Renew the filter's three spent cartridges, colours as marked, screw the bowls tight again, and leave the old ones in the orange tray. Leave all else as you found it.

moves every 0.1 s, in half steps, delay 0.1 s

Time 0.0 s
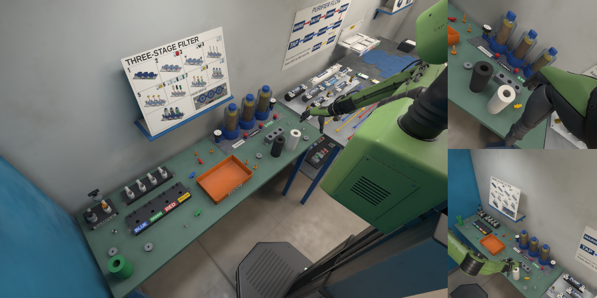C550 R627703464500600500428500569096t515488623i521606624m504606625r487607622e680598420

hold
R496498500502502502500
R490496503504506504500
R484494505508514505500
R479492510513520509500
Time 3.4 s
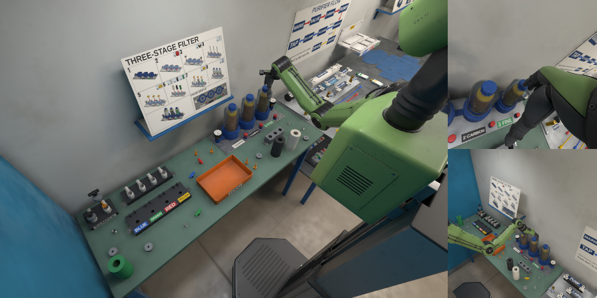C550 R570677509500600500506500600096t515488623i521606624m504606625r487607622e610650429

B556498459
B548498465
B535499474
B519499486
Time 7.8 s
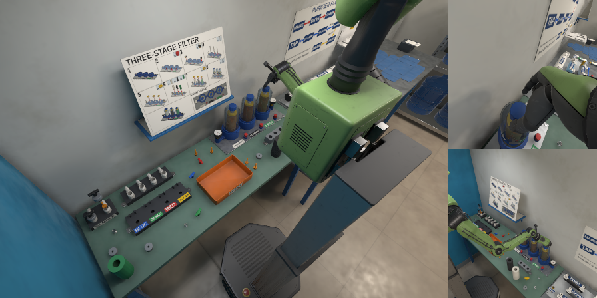C550 R576691537466591522553500585042t515508624i515586625m506544574r490540566e612655438

R500534498500496500500
R498532500500496500500
R500526500
R500514500500498500500t500505500i500495500
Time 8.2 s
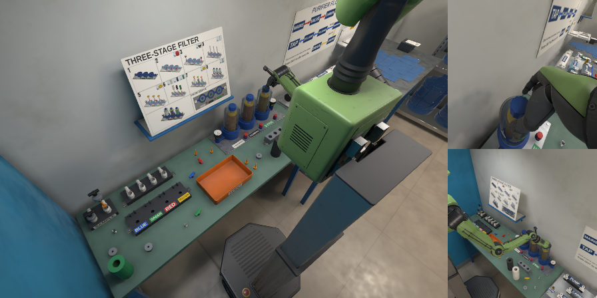C550 R576697537465591521551500586042t515508624i515586625m506544574r490540566e611655437

Rt500513500i500487500
hold
R500500500t500510500i500488500
Rt500509500i500501500
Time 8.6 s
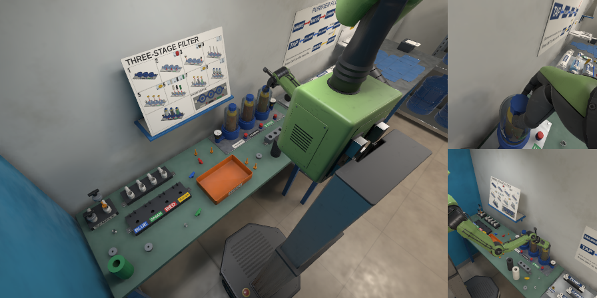C550 R576698537465591521551500586024t515521624i515575626m506544574r490540566e611655437

Rt500500499i500496499
Rt502515496i503480495m500500498r500500498
Rt504530489i505463487m500500497r500500497
Rt504538485i506457482m500500497r500500497
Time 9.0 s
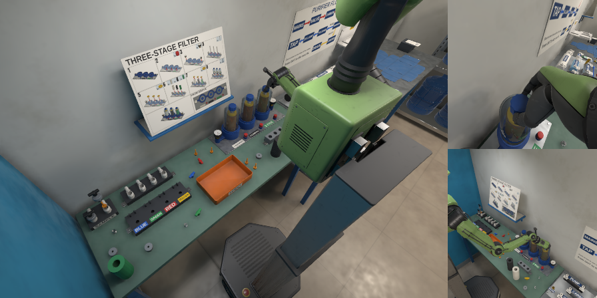C550 R576698537465591520551500586020t515523624i516573625m506544573r490540564e611655437

Rm500500497r500500497
Rt505540483i505457481m500500497r500500497
Rm500500497r500500497
Ri506456480m500500497r500501497
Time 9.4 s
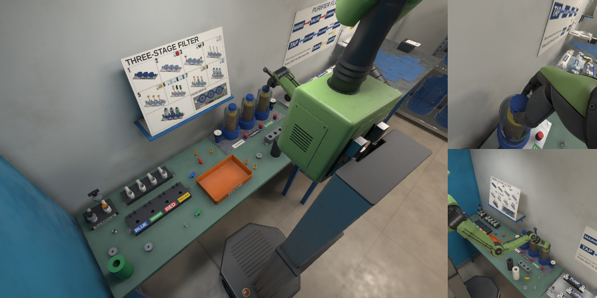C550 R576698537465591520551500586019t515524624i516573625m506544569r490540561e611655437

R500500500500498498500
R498500502495490488500m500500497r500501497
R496500504488482477500
R496500506486474471500m500500497r500501498
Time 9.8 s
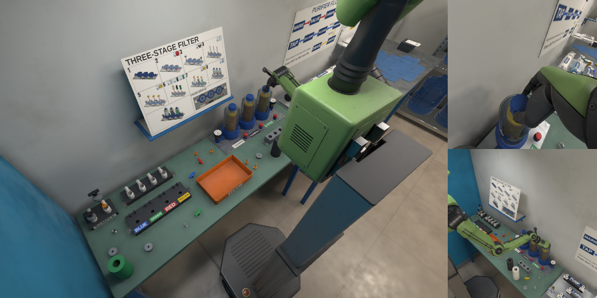C550 R576698537471595515545500589020t516524624i515573625m506544565r490542557e609654439

R494500506488468469500
R494500504490464469500
R492500505492460469500t500540482i508458481m500501499r500501499
R488500503493454466500
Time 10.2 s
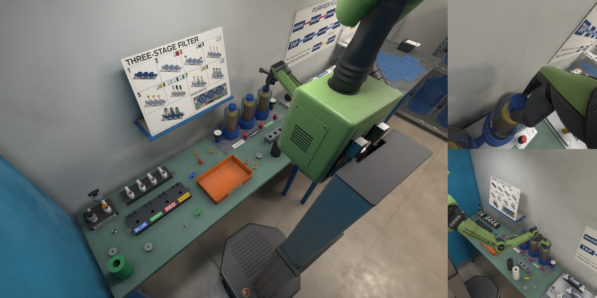C550 R577698537491600503522499598019t524524624i514572624m506544563r490543556e605650443

R486500503495450466500t494540483
R486500501499448466500
R486502499501446466500t492539483i508457481
R486502499505446466500
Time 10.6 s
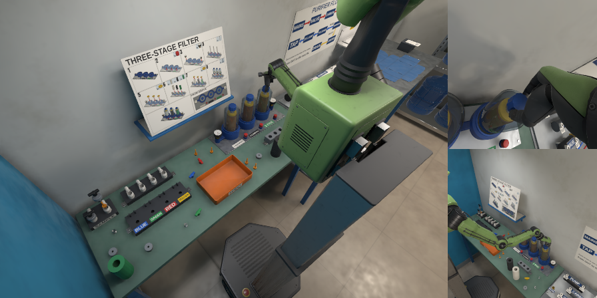C550 R576698537514599502486500599019t522525624i514573625m506545563r490543555e602649445

R488504497510446467500
R492504497512448469500
R496504496512454471500t500531489i506466488
R496502496509470481500t501511498i502488498
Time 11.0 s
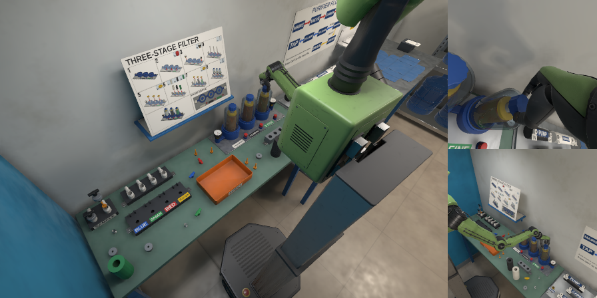C550 R575698537532593518452500588020t515523624i514572625m506545563r490543555e602652442

R498502498t502500500i500501500
Rt502499500i500502500
Rt502498500i500504500
Rt501497499i500504500
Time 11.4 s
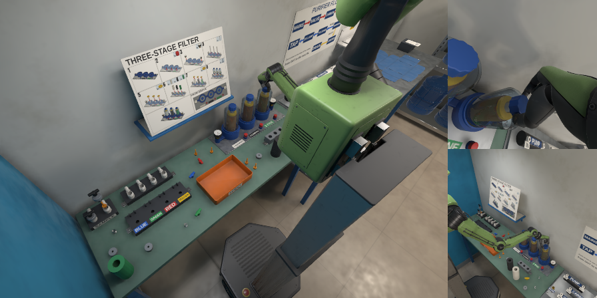C550 R575698537535591521448500585025t515520624i514575625m506545563r490543555e603653441

Rt501490500i501508501m500499505r500498504
Rt500492500i501504500m500500506r500497506
Rt500496500i501501500m500500506r500498508
Rt499500500m500500506
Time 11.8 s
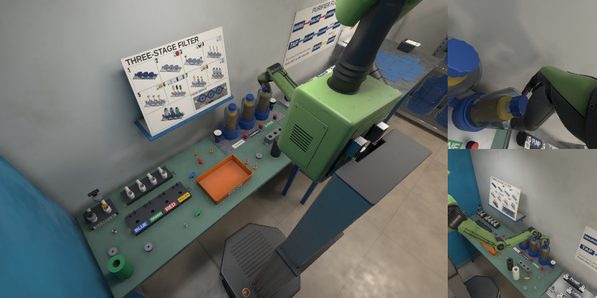C550 R575698537535591521448500585035t516512624i515581625m506545569r490540561e603653441

Rm500499505r500500504
hold
R500498502498504502500m500500502r500500502
R502498504493522515500m500500501
